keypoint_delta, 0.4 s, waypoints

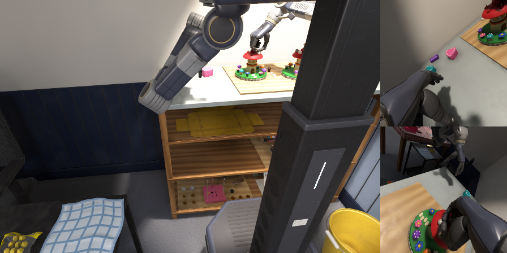R 338 305 1123, 0 100 0, -94 0 -35, 0, tips 17 38 106, 19 52 107, 7 43 75, -10 40 66, -21 39 59. L 25 328 947, 0 100 0, 11 0 -99, 96, tips 15 12 123, 21 -106 124, 4 -106 125, -13 -107 122, -28 -104 102. Base. Camera 1303, -2 55 83, 100 3 0

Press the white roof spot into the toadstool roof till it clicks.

R511495493516501505482501493t501488502i498517500m500500499r500500500l500500500 L500500501 B500500500
